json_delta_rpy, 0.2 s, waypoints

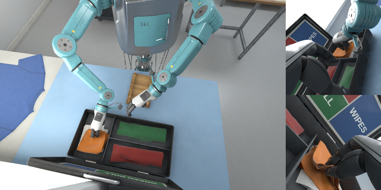R 591 -389 899, 35 -34 -87, 81 -35 46, 0, tips 14 39 125, 22 50 126, 5 51 126. L 530 -164 1005, 9 -22 -97, -38 89 -24, 70, tips 15 -5 124, 21 -89 125, 4 -89 126. Base. Camera 802 -209 1683, -45 12 -89, 20 98 3

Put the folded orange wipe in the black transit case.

{"right": {"position": {"x": -1.2, "y": 0.4, "z": 1.8}, "rotation": {"roll": 0.7, "pitch": 0.9, "yaw": 0.0}, "thumb": {"thumb_x": 2.0, "thumb_y": 14.0, "thumb_z": -5.0}, "index": {"index_x": -2.0, "index_y": -6.0, "index_z": -3.0}, "middle": {"middle_x": -1.0, "middle_y": -4.0, "middle_z": -3.0}}, "left": {"grip": 0.72, "thumb": {"thumb_x": -0.1, "thumb_y": -0.3, "thumb_z": 0.0}, "index": {"index_x": 0.0, "index_y": -0.2, "index_z": 0.0}, "middle": {"middle_x": 0.0, "middle_y": -0.2, "middle_z": 0.0}}, "base": {"forward": -0.1, "left": -0.2, "turn_left": 0.0}}
